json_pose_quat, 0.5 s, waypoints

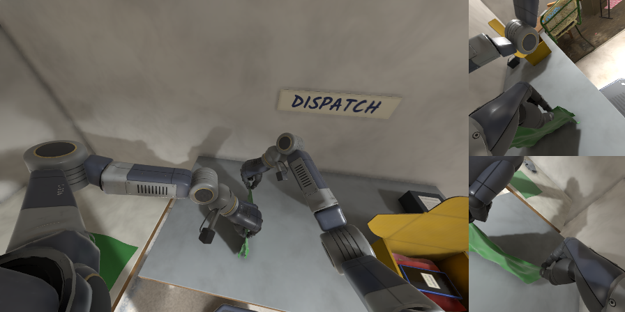R 531 26 154, -1 -1 -100, -5 100 -1, 0, tips 15 38 125, 16 52 126, 6 45 63, -10 43 56, -22 42 51. L 343 17 155, 0 0 -100, -4 100 0, 0, tips 15 -39 125, 16 -53 126, 6 -45 63, -10 -43 56, -22 -42 51. Base. Head 10 42. Camera 117 15 687, 73 13 -67, 17 -98 0
{"right": {"position": [0.531, 0.026, 0.154], "rotation": [0.003, 0.025, -1.000, 0.004], "gripper": 0.000, "thumb": [0.015, 0.038, 0.125], "index": [0.016, 0.052, 0.126], "middle": [0.006, 0.045, 0.063], "ring": [-0.010, 0.043, 0.056], "little": [-0.022, 0.042, 0.051]}, "left": {"position": [0.343, 0.017, 0.155], "rotation": [0.001, -0.021, 1.000, 0.001], "gripper": 0.000, "thumb": [0.015, -0.039, 0.125], "index": [0.016, -0.053, 0.126], "middle": [0.006, -0.045, 0.063], "ring": [-0.010, -0.043, 0.056], "little": [-0.022, -0.042, 0.051]}, "base": [0.000, 0.000, 0.000], "head": [0.175, 0.735]}

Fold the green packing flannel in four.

{"right": {"position": [0.549, 0.058, 0.172], "rotation": [0.002, 0.006, -1.000, 0.000], "thumb": [0.016, 0.053, 0.120], "index": [0.019, 0.038, 0.121], "ring": [-0.010, 0.044, 0.055], "little": [-0.021, 0.042, 0.051]}, "left": {"position": [0.360, 0.057, 0.173], "rotation": [0.001, -0.005, 1.000, 0.002], "gripper": 0.001, "thumb": [0.016, -0.052, 0.121], "index": [0.019, -0.040, 0.121], "middle": [0.006, -0.044, 0.063], "ring": [-0.011, -0.043, 0.055], "little": [-0.021, -0.041, 0.051]}}
